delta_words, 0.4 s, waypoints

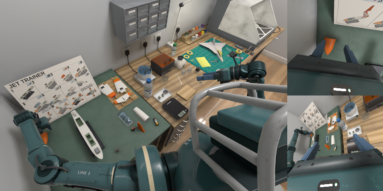R 313 473 502, -77 53 35, 60 43 67, 110. L -558 750 321, -21 97 14, 81 9 59, 60. Base. Camera 1582, 2 78 62, 100 -2 0

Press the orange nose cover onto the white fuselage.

R right 0 L left 16 down 22 near 16 B501500500
